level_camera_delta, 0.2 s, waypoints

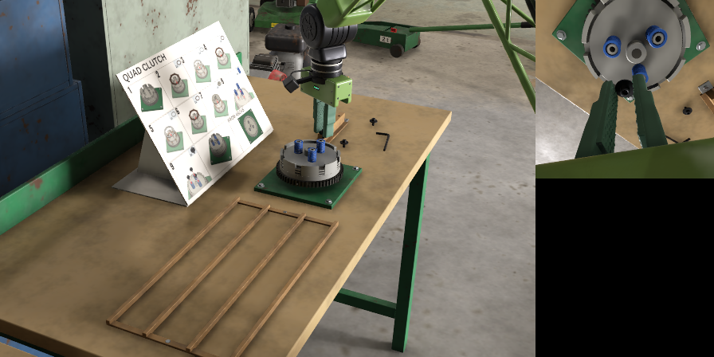R 122 651 1411, 0 100 0, -59 0 80, 19. Base. Camera 765, 0 47 88, 100 -1 0

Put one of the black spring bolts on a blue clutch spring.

R476502476499500500481 B500501500
